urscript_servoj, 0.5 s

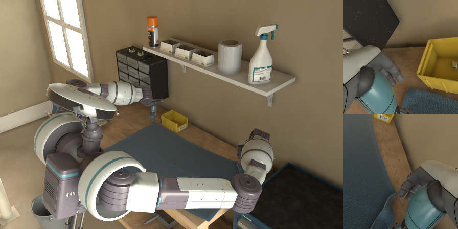R joints 91 35 -78 68 95 -54 -32, 879 -146 78, 0 -1 -100, 54 84 0, 60, tips 21 18 153, 29 98 155, 6 98 154. L joints 109 59 -111 78 56 -58 79, 827 580 77, 1 1 -100, -72 -69 -1, 60, tips 21 -18 153, 30 -98 155, 6 -98 154. Torso joints 515. Camera -391 -1009 1255, 57 65 -50, 74 -67 -3
servoj([1.5930, 0.6086, -1.3636, 1.1832, 1.6562, -0.9453, -0.5601]) # right
rq_move(127) # right
set_thumb([0.021, 0.018, 0.153]) # right
set_index([0.029, 0.098, 0.155]) # right
set_middle([0.006, 0.098, 0.154]) # right
servoj([1.9065, 1.0349, -1.9311, 1.3589, 0.9727, -1.0097, 1.3824]) # left
rq_move(126) # left
set_thumb([0.021, -0.018, 0.153]) # left
set_index([0.030, -0.098, 0.155]) # left
set_middle([0.006, -0.098, 0.154]) # left
set_torso([0.515])

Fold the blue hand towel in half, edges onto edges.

servoj([1.6027, 0.7921, -1.4444, 1.5394, 1.3326, -0.8315, 0.0550]) # right
rq_move(128) # right
set_thumb([0.022, 0.018, 0.153]) # right
servoj([1.9426, 1.2345, -1.9425, 1.6028, 0.9336, -0.9045, 1.2058]) # left
set_thumb([0.022, -0.017, 0.153]) # left
